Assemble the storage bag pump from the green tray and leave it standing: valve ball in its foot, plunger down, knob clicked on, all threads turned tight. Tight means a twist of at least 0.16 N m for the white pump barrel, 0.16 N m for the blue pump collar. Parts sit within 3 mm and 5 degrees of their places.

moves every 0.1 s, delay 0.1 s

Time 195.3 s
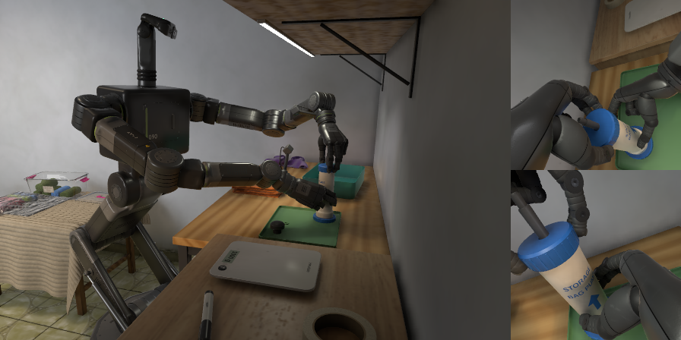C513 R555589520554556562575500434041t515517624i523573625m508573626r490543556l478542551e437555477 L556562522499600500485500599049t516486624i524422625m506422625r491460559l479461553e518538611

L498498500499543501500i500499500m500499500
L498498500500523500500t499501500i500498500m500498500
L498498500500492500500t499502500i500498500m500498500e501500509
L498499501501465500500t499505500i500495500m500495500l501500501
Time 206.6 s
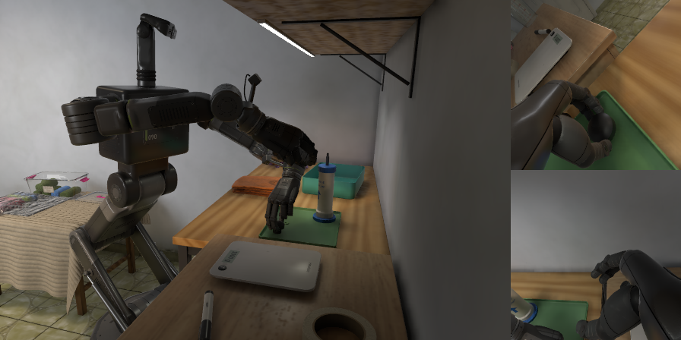C513 R523542460531574559588500453064t515507625i524586626m506586625r490540566l479539560e408519443 L516600495500600500549500587036t516479624i525428625m506428625r491460559l479460554e507559587

L500482501499499500500
L504470504499498500500e508485503
L509460507500497500500r500499499l500499499
L515452511500495500500
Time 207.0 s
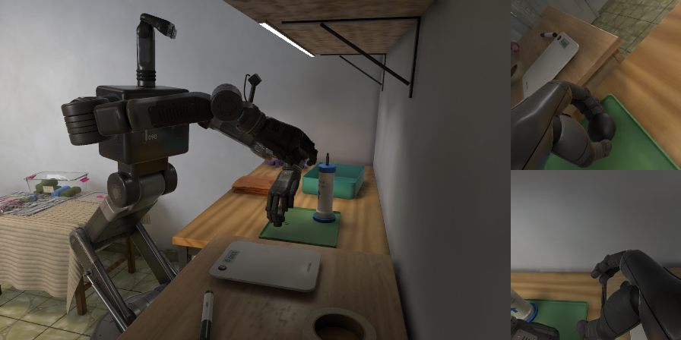C513 R523542460531574559588500453064t515507625i524586626m506586625r490540566l479539560e408519443 L517592495500600500548500588036t516479624i525428625m506428625r490459557l479460552e508557588

L519450514500493500500
L522449516500492500500r500499499l500499499
L522448516500493500500
L522448516500493500500
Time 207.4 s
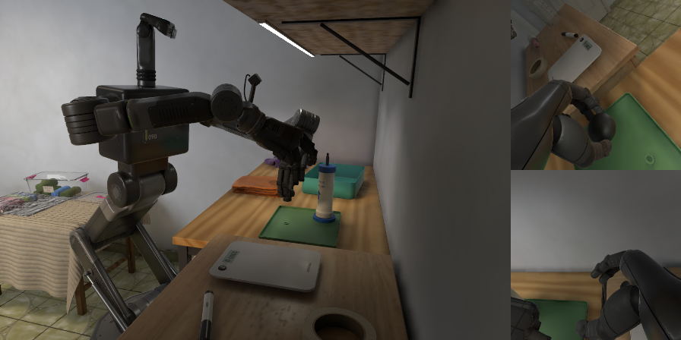C513 R523542460531574559588500453064t515507625i524586626m506586625r490540566l479539560e408519443 L524574500500600499540500592036t516479624i525428625m506428625r490458556l478458551e513548591

L522448516500493500500
L524450517500492500500
L526453518500492500500
L530461522500492500500
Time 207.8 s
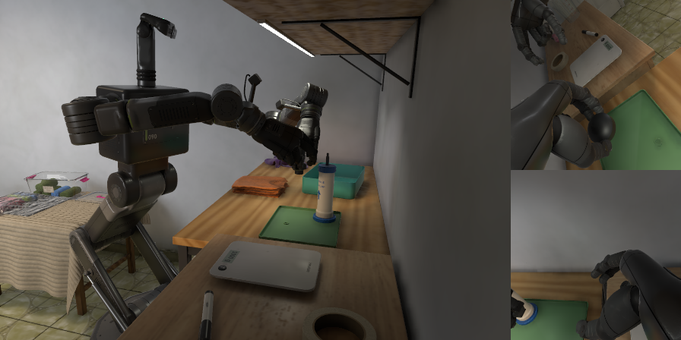C513 R523542460531574559588500453064t515507625i524586626m506586625r490540566l479539560e408519443 L533555506500600499530501595036t516479624i525428625m506428625r490458556l478458551e516538594

L535467525500493500500
L540475528500493500500e505476509
L541481528501493500500e503479508
L535490525501494500500
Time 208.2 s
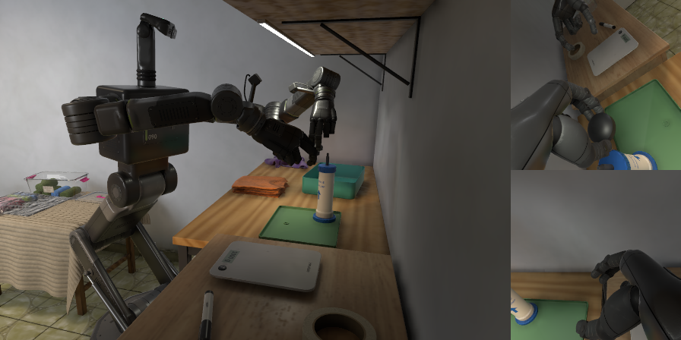C513 R523542460531574559588500453064t515507625i524586626m506586625r490540566l479539560e408519443 L547543516500600499521501598036t516479624i525428625m506428625r490458556l478458551e518530596

L526497519500495500500
L514501511
hold
hold
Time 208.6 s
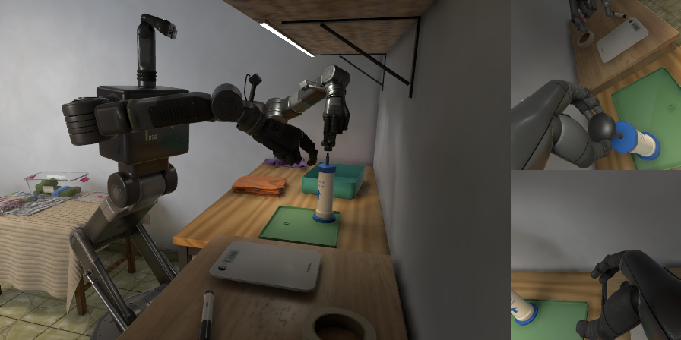C513 R523542460531574559588500453064t515507625i524586626m506586625r490540566l479539560e408519442 L556542522500600499516501599036t516479624i525428625m506428625r490458556l478458551e518526599

hold
hold
Lt502467489i497520495r500499500
hold
L498499499
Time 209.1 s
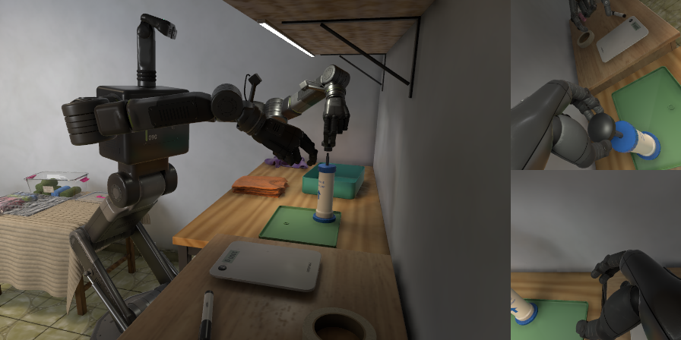C513 R523542460531574559588500453064t515507625i524586626m506586625r490540566l479539560e408519442 L556542522500600500516500599036t515479624i524428625m505428625r490457556l478458551e518526599

hold
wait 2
L499499501
L499500502
L499502502
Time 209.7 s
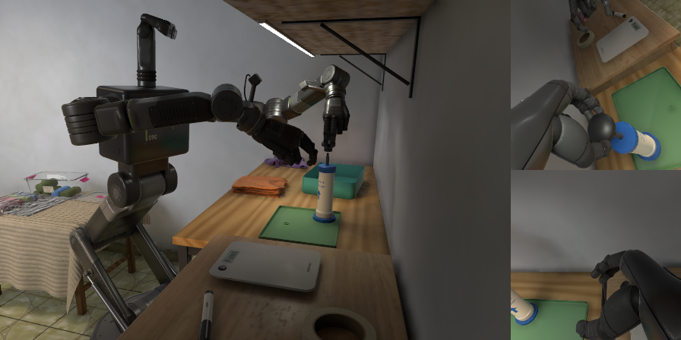C513 R523542460531574559588500453064t515507625i524586626m506586625r490540566l479539560e408519442 L556542522500600500516500599036t515479624i524428626m505428625r490457556l478458551e518526599

L499503502
L499504501
L499505501
L498505500
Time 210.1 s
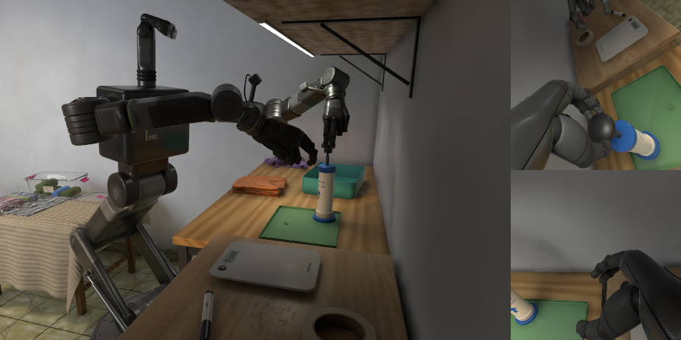C513 R523542460531574559588500453064t515507625i524586626m506586625r490540566l479539560e408519442 L556544522500600500516501599036t515479624i524428626m505428625r490457556l478458551e518527600

L498505500
L499505500
L499505501
L499505501
